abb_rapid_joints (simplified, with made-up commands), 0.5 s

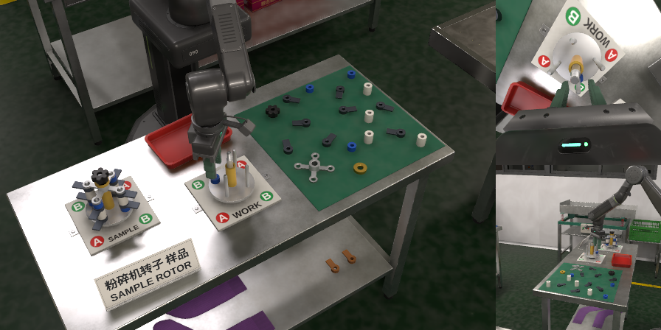R joints 19 57 70 0 54 117, 599 -254 793, 0 1 -100, 69 -72 -1, 37. Torso joints 413. Base. Camera 1450 -664 1802, -59 35 -73, 54 84 -3
MoveAbsJ [19.0,56.6,69.8,0.3,53.8,117.2], v10, fine, tool0;
g_MoveTo 37.4;
Set_torso [412.7];
Set_base [0.0,0.0,0.0];

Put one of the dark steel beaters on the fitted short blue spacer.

MoveAbsJ [13.2,45.8,75.1,0.1,59.3,121.2], v300, fine, tool0;
